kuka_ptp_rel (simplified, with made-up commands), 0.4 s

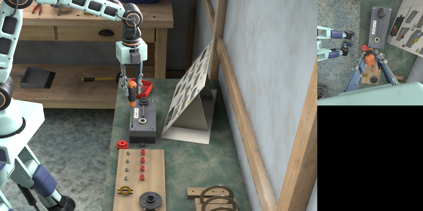R joints -22 15 4 98 -1 67 -98, 445 199 247, 0 0 -100, 82 57 0, 32. Torso joints 367. Base. Camera 799 -1054 1051, -16 81 -56, 98 22 3

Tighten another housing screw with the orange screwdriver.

PTP_REL {A1 -4.97, A2 0.49, A3 -5.96, A4 -0.74, A5 1.60, A6 0.62, A7 49.95}
GRIP(22.6)
